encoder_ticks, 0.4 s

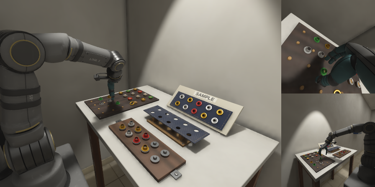R joints -92 -2 -75 110 33 53 -68, 404 197 57, -2 -1 -100, 35 94 -2, 43, tips 13 11 105, 18 67 105, 3 67 105. Torso joints 380. Base. Camera 106 -458 359, 54 75 -38, 81 -58 0
998,2024,1199,3294,2429,2650,1273,43,13,11,105,18,67,105,3,67,105,380,0,0,2048

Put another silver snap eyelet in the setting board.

1116,2267,1289,3217,2706,2727,1115,43,12,11,105,18,67,105,3,67,105,381,0,0,2048
